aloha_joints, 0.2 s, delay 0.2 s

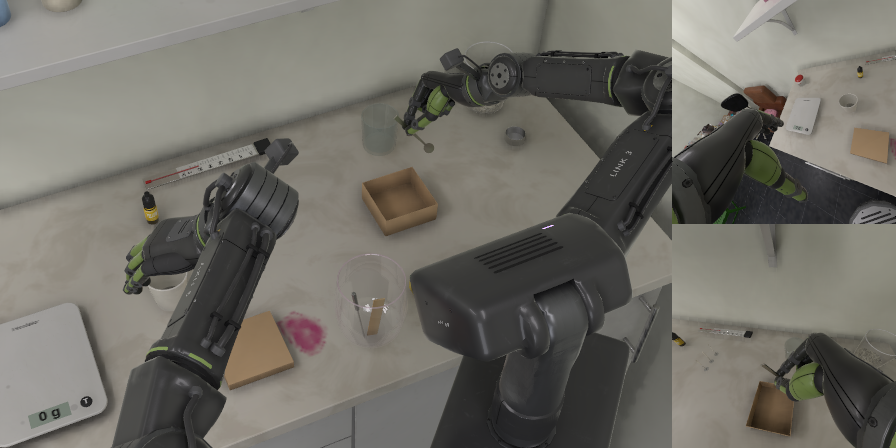R joints 40 125 -71 102 138 -18 21, 331 -617 1076, 43 39 -81, 61 -79 -5, 0, tips 15 39 124, 17 51 125, 7 45 63, -10 42 56, -22 42 51. L joints 132 9 -91 93 95 -90 84, 422 -60 1275, 0 0 -100, -100 0 0, 96, tips 15 12 123, 21 -106 124, 4 -106 125, -13 -107 122, -28 -104 102. Torso joints 473. Camera 16 501 2148, 25 -61 -75, -93 -37 -1
[2.296, 0.152, -1.584, 1.619, 1.651, -1.566, 1.467, 1.00, 0.015, 0.012, 0.123, 0.021, -0.106, 0.124, 0.004, -0.106, 0.125, -0.013, -0.107, 0.122, -0.028, -0.104, 0.102, 0.705, 2.177, -1.233, 1.779, 2.413, -0.308, 0.363, 0.00, 0.015, 0.039, 0.124, 0.017, 0.051, 0.125, 0.007, 0.045, 0.063, -0.010, 0.042, 0.056, -0.022, 0.042, 0.051, 0.473]

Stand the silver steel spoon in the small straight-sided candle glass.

[2.296, 0.152, -1.584, 1.619, 1.650, -1.566, 1.468, 1.00, 0.015, 0.012, 0.123, 0.021, -0.106, 0.124, 0.004, -0.106, 0.125, -0.013, -0.107, 0.122, -0.028, -0.104, 0.102, 0.688, 2.176, -1.228, 1.777, 2.418, -0.291, 0.385, 0.00, 0.016, 0.046, 0.121, 0.018, 0.043, 0.122, 0.007, 0.045, 0.063, -0.010, 0.042, 0.056, -0.021, 0.041, 0.052, 0.473]
